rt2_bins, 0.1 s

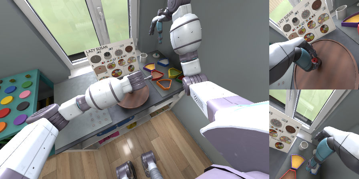R 808 -438 323, -1 0 -100, 100 0 -1, 119, tips 21 -14 152, 30 130 154, 6 130 155. L 585 -142 91, 0 -1 -100, -98 -21 1, 25, tips 21 -33 154, 34 -79 154, 9 -78 155. Base. Head -22 56. Camera 202 -27 672, 51 -20 -83, -37 -93 0

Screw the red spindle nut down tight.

0 128 128 128 128 128 128 0 128 128 128 128 128 128 128 128 128 128 128 128 128 128 124 213 128 128 128 128 129 128 128 130 128 128 128 128 128 128
